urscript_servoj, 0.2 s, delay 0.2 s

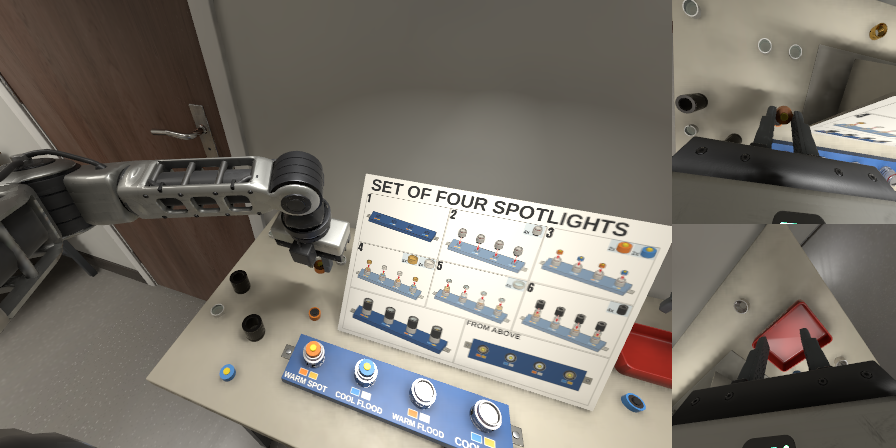R joints 84 60 -96 61 -87 78 -146, 500 -480 94, 0 0 -100, -53 -85 -1, 44. L joints 74 43 -83 117 65 -87 69, 422 138 119, 23 -2 -97, -7 -100 0, 23. Torso joints 427. Base. Camera 120 23 506, 71 20 -67, 27 -96 0
servoj([1.4607, 1.0413, -1.6788, 1.0712, -1.5189, 1.3612, -2.5502]) # right
rq_move(153) # right
servoj([1.2834, 0.7552, -1.4433, 2.0484, 1.1333, -1.5169, 1.2046]) # left
rq_move(203) # left
set_torso([0.427])
set_base([0.000, 0.000, 0.0000])

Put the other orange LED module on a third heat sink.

servoj([1.4604, 1.0413, -1.6789, 1.0709, -1.5189, 1.3603, -2.5506]) # right
servoj([1.2884, 0.5222, -1.4867, 2.1971, 1.1073, -1.6628, 1.5577]) # left
rq_move(216) # left
set_base([0.000, 0.000, -0.0001])
